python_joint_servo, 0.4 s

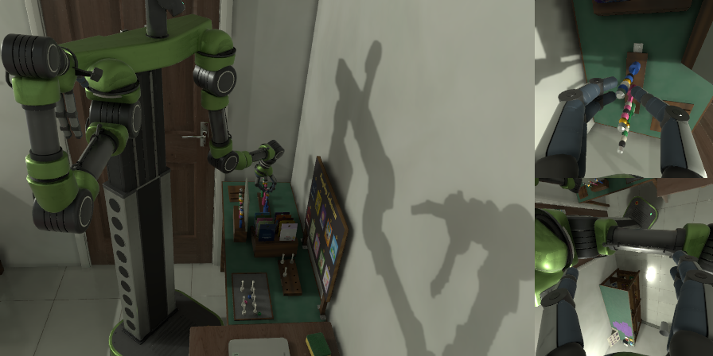R joints 58 78 109 4 108 -3, 188 -404 1703, -23 36 -90, 56 -71 -42, 126, tips 0 -75 146, 12 74 147, -12 74 147. L joints 81 3 80 -18 -101 -45, 133 600 886, 20 15 -97, -78 -58 -25, 19, tips 0 19 146, 12 -17 147, -12 -18 147. Torso joints 832. Base. Camera 1021 -940 2165, -42 71 -56, 83 55 9
right.servo_j([1.011, 1.356, 1.911, 0.068, 1.880, -0.060])
right.gripper.move(0.126)
right.move_thumb(0.000, -0.075, 0.146)
right.move_index(0.012, 0.074, 0.147)
right.move_middle(-0.012, 0.074, 0.147)
left.servo_j([1.412, 0.052, 1.389, -0.312, -1.758, -0.780])
left.gripper.move(0.019)
left.move_thumb(0.000, 0.019, 0.146)
left.move_index(0.012, -0.017, 0.147)
left.move_middle(-0.012, -0.018, 0.147)
torso.move(0.832)
base.move(0.000, 0.000, 0.000)

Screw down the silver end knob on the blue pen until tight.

left.servo_j([1.436, 0.061, 1.379, 0.131, -1.868, 0.298])
left.move_index(0.012, -0.017, 0.146)
left.move_middle(-0.012, -0.017, 0.146)
